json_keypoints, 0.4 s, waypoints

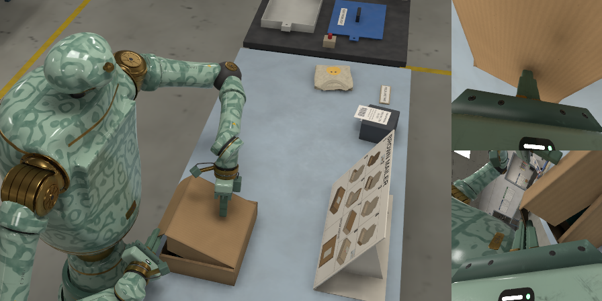R 238 -28 117, -4 100 0, 66 3 -75, 2. L 382 110 114, 2 -26 -97, -22 94 -25, 0. Base. Camera 775 -978 1366, -25 71 -66, 95 32 -1
{"right": {"points": [242.4, -147.6, 117.2, 230.3, -28.0, 125.7, 244.9, -27.4, 109.2]}, "left": {"points": [380.0, 141.1, 230.4, 379.8, 119.7, 111.9, 384.1, 100.9, 117.0]}, "base": [0.0, 0.0, 0.000]}

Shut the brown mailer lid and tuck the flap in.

{"right": {"points": [240.5, -147.4, 120.3, 230.4, -27.7, 128.8, 242.1, -27.3, 112.3]}, "left": {"points": [379.7, 141.0, 229.7, 379.1, 119.3, 111.2, 383.5, 100.4, 116.4]}, "base": [0.1, -0.2, 0.000]}
